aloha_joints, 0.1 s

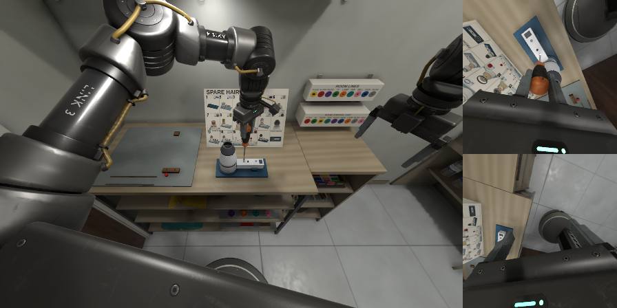R joints 141 35 -133 111 -68 34 -157, 485 -310 342, 0 0 -100, -73 -69 0, 110. L joints 113 1 -116 75 -71 28 41, 583 55 238, 0 0 -100, -84 54 0, 31. Torso joints 749. Base. Camera 126 16 641, 64 14 -76, 21 -98 0
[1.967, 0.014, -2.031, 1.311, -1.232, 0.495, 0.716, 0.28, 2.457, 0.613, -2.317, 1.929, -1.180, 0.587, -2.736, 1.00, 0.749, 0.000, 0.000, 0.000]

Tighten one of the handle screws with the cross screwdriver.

[1.963, 0.013, -2.021, 1.300, -1.246, 0.496, 1.169, 0.00, 2.459, 0.613, -2.317, 1.929, -1.181, 0.588, -2.737, 1.00, 0.748, 0.000, 0.000, 0.000]
